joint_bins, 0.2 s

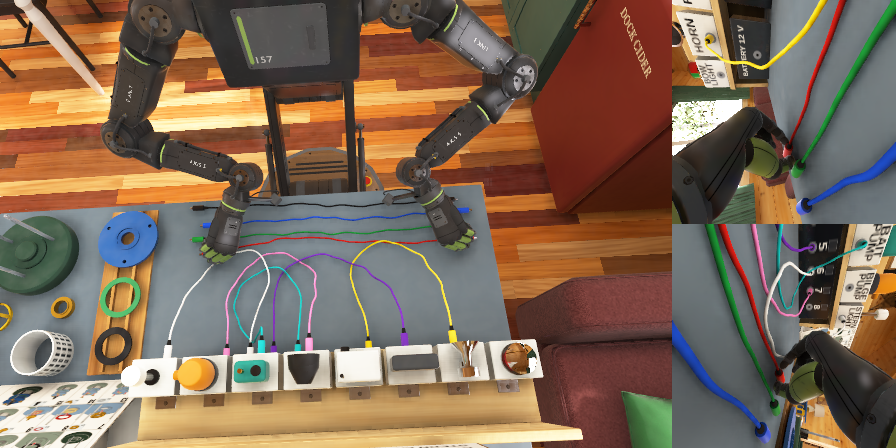R joints 19 37 -70 115 -29 -100 43, 373 -242 11, 15 -72 -67, 99 14 7, 10, tips 12 28 125, 15 64 125, 6 43 74, -10 40 66, -22 39 60. L joints 9 55 -54 116 -21 -87 48, 372 380 12, 5 73 -69, -100 1 -6, 8, tips 13 -30 124, 16 -63 125, 6 -44 75, -10 -40 66, -21 -39 60. Torso joints 454. Base. Camera 706 96 988, -37 -2 -93, 5 100 -4

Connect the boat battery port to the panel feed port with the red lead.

128 128 128 128 128 128 128 0 128 139 126 130 118 126 128 128 125 128 128 125 129 129 126 128 128 128 128 128 128 128 4 128 126 128 128 130 128 128 128 128 128 128 128 128 128 128 128 128 128 128
